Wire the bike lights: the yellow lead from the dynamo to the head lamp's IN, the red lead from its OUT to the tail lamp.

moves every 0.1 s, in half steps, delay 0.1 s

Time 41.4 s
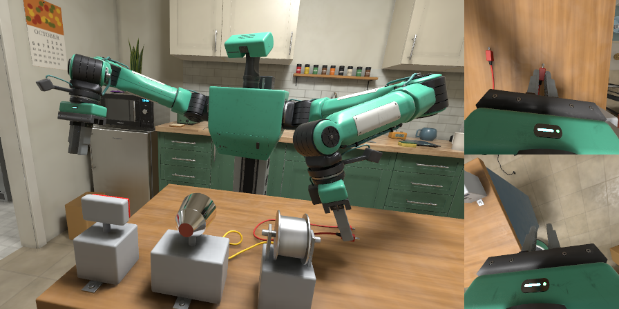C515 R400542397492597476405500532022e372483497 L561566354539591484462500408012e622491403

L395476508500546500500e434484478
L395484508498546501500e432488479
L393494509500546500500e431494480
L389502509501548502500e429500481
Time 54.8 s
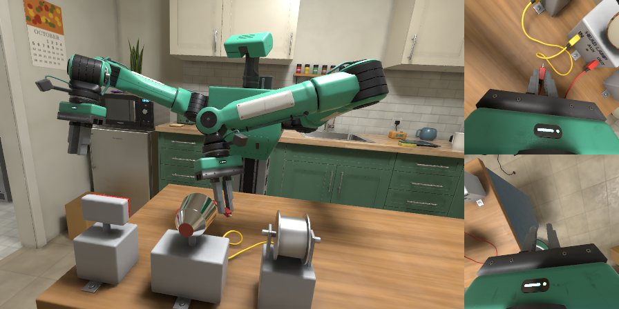C515 R399542397492597476405500532022e372483497 L496566372520591463411500454012e575487394

L394498487500536500500e418510508
L392500487501536502500
L394500487499534503500
L400500486498534501500
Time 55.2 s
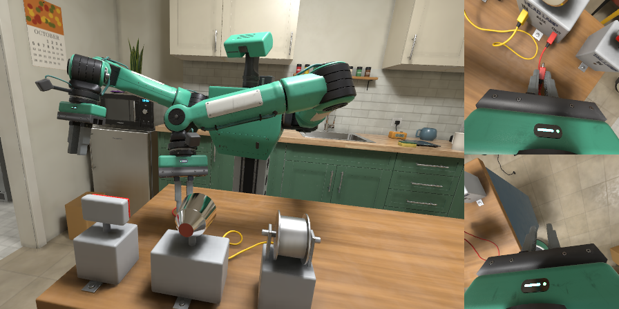C515 R399542397492597476405500532022e372483497 L469567368508591459402500482012e553491396

L414504483498532501500
L430508478499530503500
L452514474499528503500
L473518475498524501500
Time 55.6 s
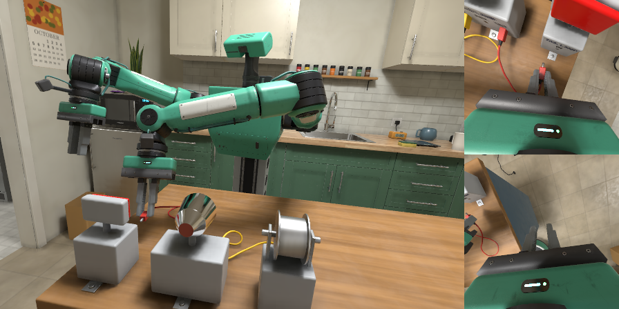C515 R399542397492597476405500532022e372483497 L451568364498591459400500506012e542496398

L489514481498516501500
L497508488501508502500
L503502492
L504500498
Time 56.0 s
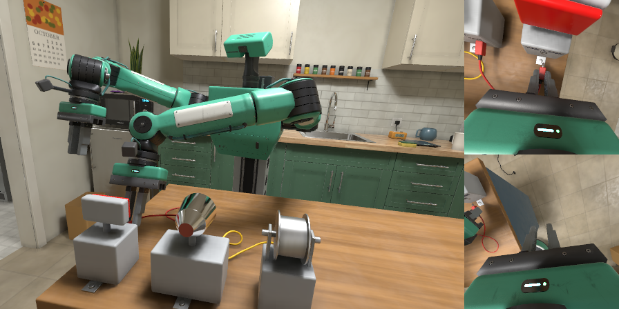C515 R399542397492597476405500532022e372483497 L448571361493591459401500516012e542499398

L503498501498500501500
hold
hold
hold
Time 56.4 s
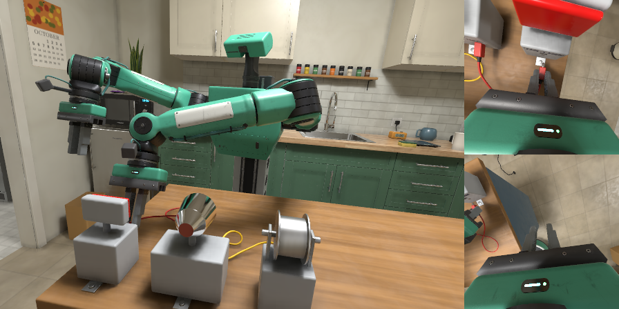C515 R399542397492597476405500532022e372483497 L448572360493591458401499516012e542499398

hold
L505498502
hold
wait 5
L504498494502500499500
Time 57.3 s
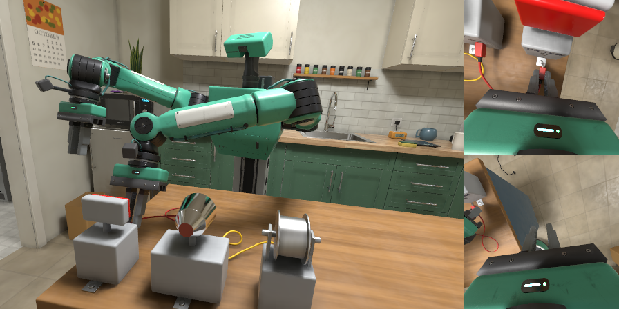C515 R399542397492597476405500532022e372483497 L448572360493591458401499516012e542499398

L505498487504500498500
L504498485
L503498488
L502498490
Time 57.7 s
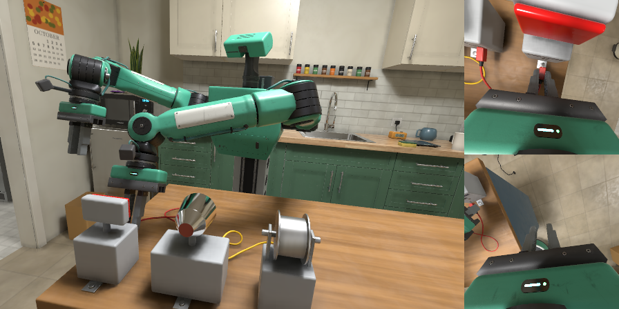C515 R399542397492597476405500532022e372483497 L448572357494591460401500516012e542500398

L500498491
L498498487
L500496482
L499494480
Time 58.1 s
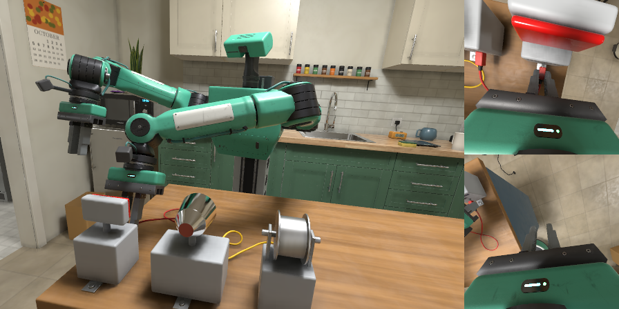C515 R399542397492597476405500532022e372483497 L448572356494592461401500516012e540501398

L499494479
L499496479
hold
hold
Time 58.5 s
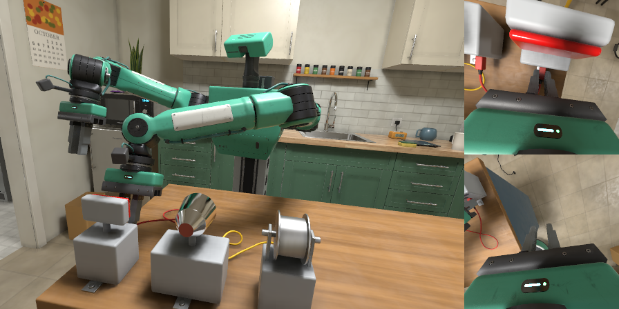C515 R399542397492597475405500532022e372483497 L448572354494592462401501516012e539502399

hold
L502496495
L503496501
L504496505
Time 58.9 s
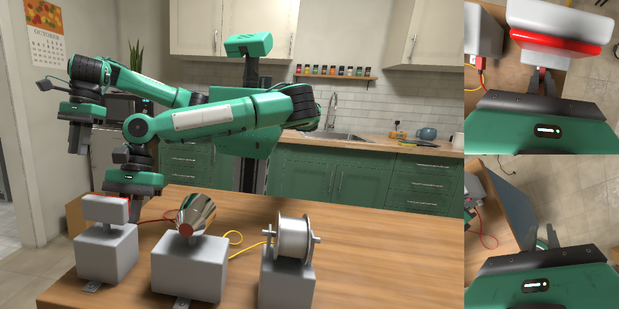C515 R399542397492597476405500532022e372483497 L448572354494592461401500516012e540502398

hold
L504494505
hold
hold
L504494503500500500510
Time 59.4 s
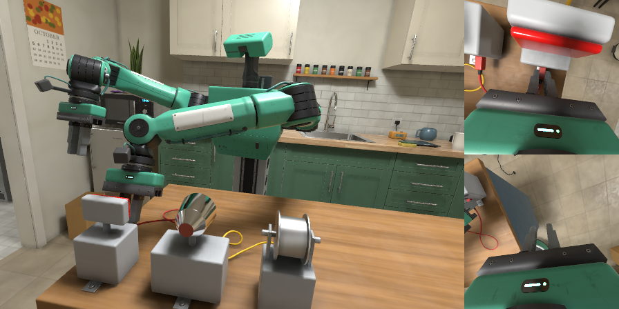C515 R399542397492597476405500532022e372483497 L448572354493591460401500516012e541501398

hold
hold
hold
L502500499
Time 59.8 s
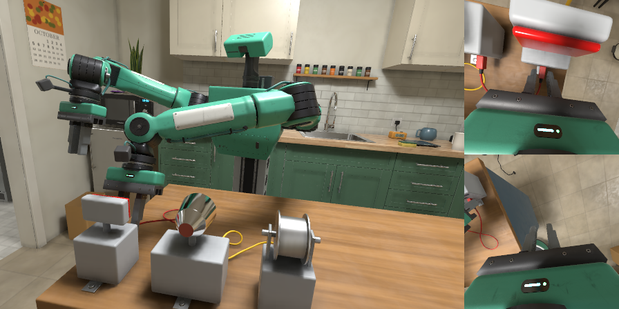C515 R399542397492597476405500532022e372483497 L448572354493591460401500516022e541501398

hold
hold
hold
L505488506
L506478513501500502540
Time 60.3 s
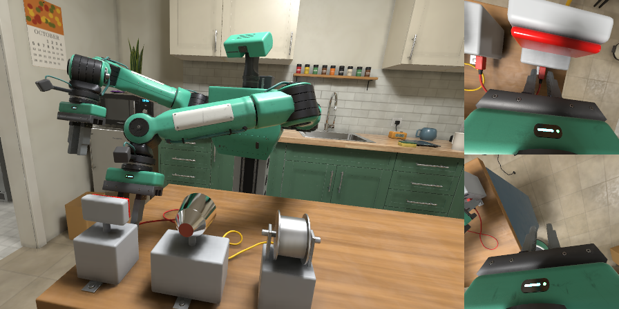C515 R399542397492597476405500532022e372483497 L448572354493591460401500516022e541501398

L508462525501500502540
L510450540500500500540
L512442558500500500540
L515442573500500500533
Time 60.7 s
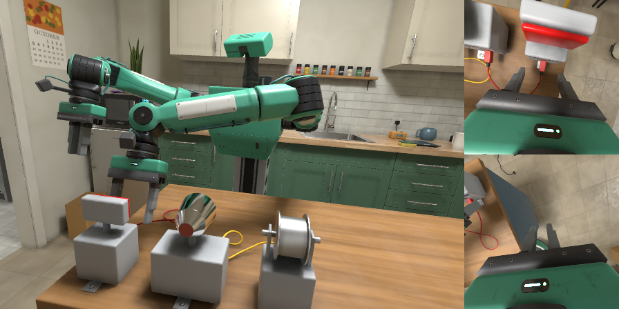C515 R399542397492597476405500532022e372483497 L449565359493591460401499516077e543496398

L518442580
L517442583
L518446580
L518452574
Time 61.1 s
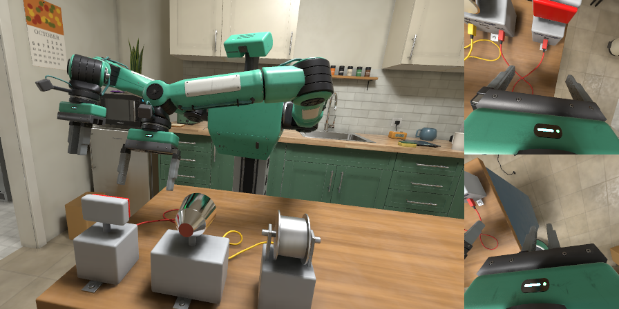C515 R399542397492597476405500532022e372483497 L452552376492591460401499517110e548486399

L512464554e503472510
L507476534e498478510
R503498501 L506490517e497492504
Le496502500
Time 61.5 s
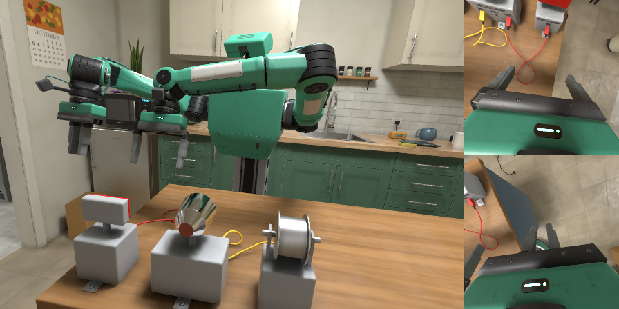C515 R399542397492597476405500532022e372483497 L454544388493591460401499516110e550478401

L503498501
hold
hold
hold
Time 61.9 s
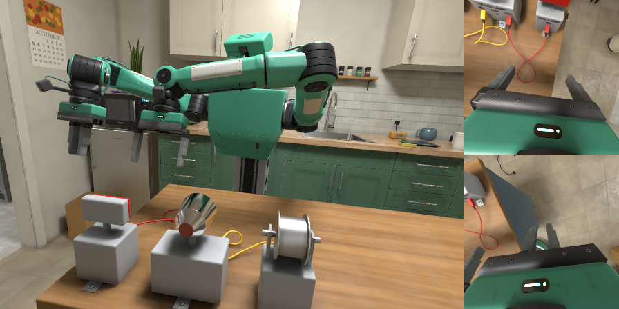C515 R399542397492597476405500532022e372483497 L454544388493591460401499516110e550478401

hold
hold
hold
hold
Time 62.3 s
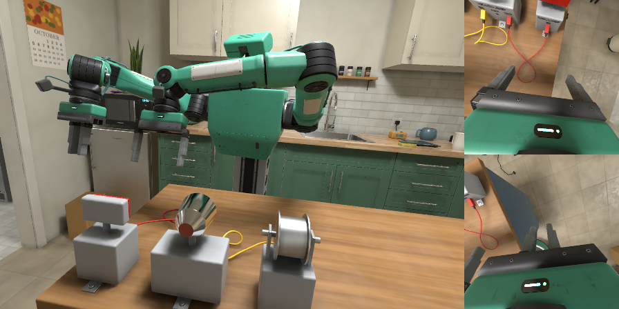C515 R399542397492597476405500532022e372483497 L454544388493591460401499516110e550478401

hold
hold
hold
hold
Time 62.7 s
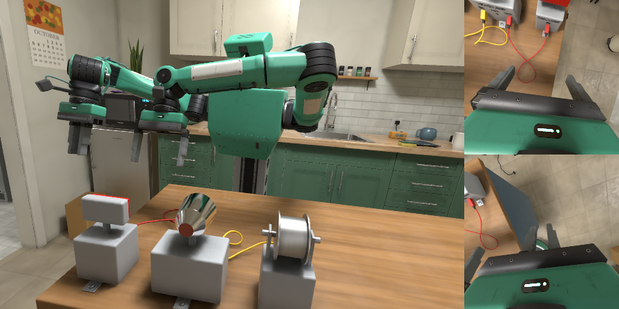C515 R399542397492597476405500532022e372483497 L454544388493591460401499516110e550478401

done
